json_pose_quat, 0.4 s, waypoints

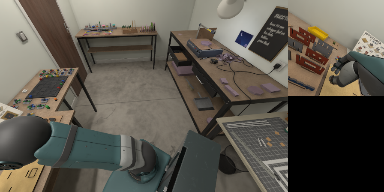R 544 441 105, -7 14 -99, 88 48 1, 13, tips 15 33 124, 24 61 126, 6 61 125. Base. Head -58 46. Camera -19 105 737, 37 -59 -72, -85 -53 0
{"arm": {"position": [0.544, 0.441, 0.105], "rotation": [0.066, -0.509, -0.857, -0.043], "gripper": 0.013, "thumb": [0.015, 0.033, 0.124], "index": [0.024, 0.061, 0.126], "middle": [0.006, 0.061, 0.125]}, "base": [0.000, 0.000, 0.000], "head": [-1.014, 0.803]}

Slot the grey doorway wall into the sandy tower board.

{"arm": {"position": [0.545, 0.441, 0.104], "rotation": [0.066, -0.510, -0.857, -0.043], "middle": [0.006, 0.062, 0.125]}, "base": [-0.056, 0.000, -0.002], "head": [-1.013, 0.803]}
